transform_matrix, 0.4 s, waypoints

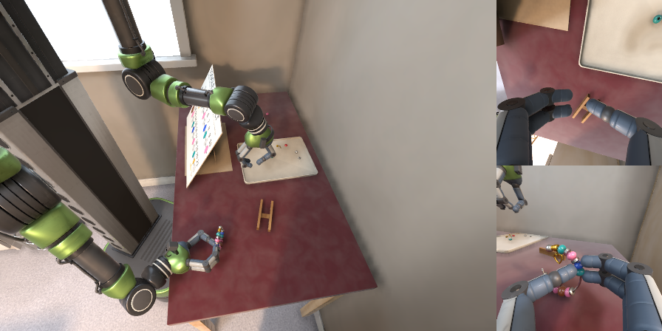R 472 -94 62, 80 60 4, 58 -79 19, 5, tips 0 -12 129, 12 11 130, -12 10 130. L 481 178 133, -6 -18 -98, 82 56 -15, 18, tips 0 18 129, 12 -17 131, -12 -16 130. Base. Camera 625 -303 732, -20 61 -77, 94 35 2
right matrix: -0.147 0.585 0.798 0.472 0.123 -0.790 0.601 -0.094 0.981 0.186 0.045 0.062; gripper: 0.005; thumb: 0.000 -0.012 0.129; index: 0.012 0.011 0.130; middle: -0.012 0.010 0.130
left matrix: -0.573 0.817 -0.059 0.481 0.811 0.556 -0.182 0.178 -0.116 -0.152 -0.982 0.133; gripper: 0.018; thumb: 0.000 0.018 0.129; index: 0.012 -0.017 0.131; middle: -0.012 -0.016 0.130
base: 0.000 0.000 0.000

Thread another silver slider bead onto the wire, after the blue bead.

right matrix: -0.147 0.585 0.798 0.472 0.122 -0.790 0.601 -0.094 0.982 0.186 0.044 0.058; gripper: 0.000; thumb: 0.000 -0.008 0.127; index: 0.012 0.004 0.126; middle: -0.012 0.008 0.129
left matrix: -0.765 0.637 -0.099 0.490 0.644 0.754 -0.129 0.300 -0.007 -0.162 -0.987 0.151; gripper: 0.017; thumb: 0.000 0.017 0.129
